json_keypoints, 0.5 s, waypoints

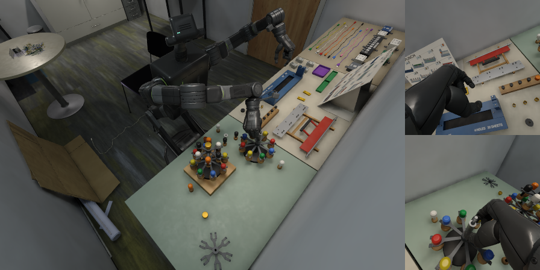R 560 3 146, 35 9 -93, 38 -92 5, 4, tips 16 33 125, 16 59 125, 6 45 63, -10 43 56, -22 42 51. L 399 403 278, 3 -20 -98, -99 -15 0, 19, tips 15 -23 125, 15 -71 126, 6 -43 74, -10 -41 66, -21 -39 60. Base. Camera 788 -553 913, -46 40 -80, 71 70 -6
{"right": {"points": [517.1, -7.8, 258.0, 555.1, 14.3, 145.7, 564.1, -7.6, 147.0], "thumb": [16.3, 33.4, 124.6], "index": [15.7, 58.8, 125.5], "middle": [6.4, 45.3, 62.5], "ring": [-10.0, 43.0, 55.9], "little": [-22.0, 42.0, 50.7]}, "left": {"points": [395.5, 427.2, 395.8, 379.8, 400.2, 278.2, 418.9, 406.2, 278.3], "thumb": [15.2, -22.8, 124.5], "index": [15.3, -71.2, 125.9], "middle": [6.0, -43.4, 74.0], "ring": [-10.0, -40.6, 65.6], "little": [-21.1, -38.7, 59.9]}, "base": [0.0, 0.0, 0.000]}

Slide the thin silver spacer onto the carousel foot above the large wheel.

{"right": {"points": [516.1, -6.5, 246.2, 553.4, 17.6, 133.8, 564.7, -9.7, 135.6], "thumb": [17.0, 28.8, 124.5], "index": [15.8, 63.4, 125.8], "middle": [6.3, 45.5, 63.0], "ring": [-10.1, 43.2, 55.8], "little": [-21.6, 42.0, 50.6]}, "left": {"points": [394.8, 427.1, 396.0, 379.2, 400.2, 278.4, 418.4, 406.2, 278.6], "thumb": [15.5, -22.6, 124.5], "index": [15.1, -70.8, 125.8], "middle": [5.8, -43.8, 73.7], "ring": [-10.1, -40.7, 65.2], "little": [-20.8, -38.6, 59.9]}, "base": [-0.1, -0.1, 0.000]}
